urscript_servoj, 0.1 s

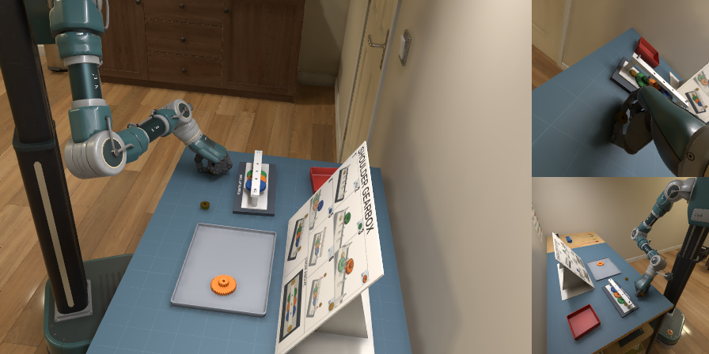R joints -3 36 -46 114 -15 -75 79, 367 -139 -2, 0 0 -100, 93 -36 0, 9, tips 18 30 106, 18 64 108, 6 45 63, -10 43 56, -22 42 51. Torso joints 826. Base. Camera 85 -1275 801, 30 77 -57, 94 -32 7
servoj([-0.0554, 0.6330, -0.8075, 1.9873, -0.2593, -1.3031, 1.3737])
rq_move(230)
set_thumb([0.018, 0.030, 0.106])
set_index([0.018, 0.064, 0.108])
set_middle([0.006, 0.045, 0.063])
set_ring([-0.010, 0.043, 0.056])
set_little([-0.022, 0.042, 0.051])
set_torso([0.826])
set_base([0.000, 0.000, 0.0000])

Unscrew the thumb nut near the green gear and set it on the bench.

rq_move(238)
set_thumb([0.018, 0.031, 0.106])
set_index([0.018, 0.061, 0.108])
set_middle([0.006, 0.044, 0.063])
set_little([-0.021, 0.041, 0.052])
